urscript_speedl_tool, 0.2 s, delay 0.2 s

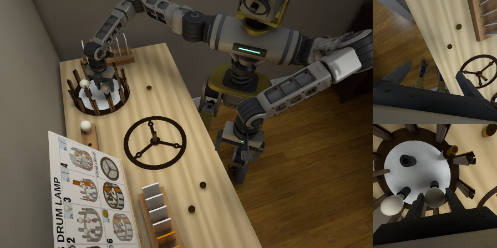R -339 884 824, 0 100 0, 98 0 -18, 53. L 185 723 408, 0 100 0, -95 0 31, 110. Base. Camera 969, 3 81 58, 100 -4 0

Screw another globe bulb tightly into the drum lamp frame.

speedl(in_tool([0.002, 0.001, 0.000, 0.00, 0.01, -2.06]), a=5) # right
rq_move(132) # right
speedl(in_tool([0.000, 0.000, 0.000, 0.00, 0.00, 0.00]), a=5) # left
rq_move(0) # left
set_base([0.000, 0.000, 0.00])
